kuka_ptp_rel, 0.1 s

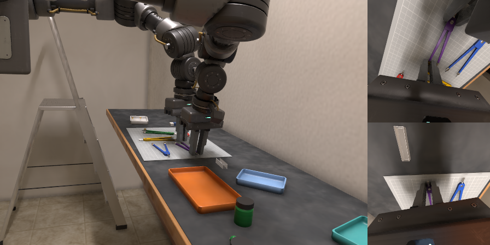R joints 84 26 -100 93 -68 -2 66, 532 -143 17, 0 18 -98, -100 0 0, 15. L joints 95 -13 -124 67 -59 18 -91, 545 -37 25, 0 0 -100, -100 -10 0, 7. Torso joints 730. Base. Camera 105 -786 257, 50 84 -21, 87 -50 6

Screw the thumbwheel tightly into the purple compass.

R: GRIP(8.2)
L: PTP_REL {A1 0.00, A2 0.22, A3 0.08, A4 0.27, A5 0.20, A6 -0.20, A7 0.00}
L: GRIP(16.9)
